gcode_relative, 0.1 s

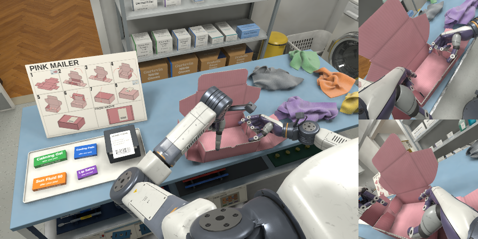R 515 -148 72, 7 95 -32, 100 -8 -2, 52, tips 13 1 123, 15 92 125, 6 44 74, -10 40 66, -22 39 59. L 481 4 134, -26 4 -96, -88 40 25, 72, tips 15 12 123, 15 -105 124, 6 -44 75, -10 -40 66, -22 -39 60. Base. Camera -1 325 833, 64 -23 -74, -33 -94 1

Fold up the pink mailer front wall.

T1 G91 G1 X0.0 Y0.0 Z0.0 A0.0 B0.0 C0.0 S52.5
T1 M100 (thumb) 1.2 0.5 0.5
T2 G91 G1 X-1.1 Y13.0 Z10.4 A-1.9 B-2.4 C-5.5 S71.8
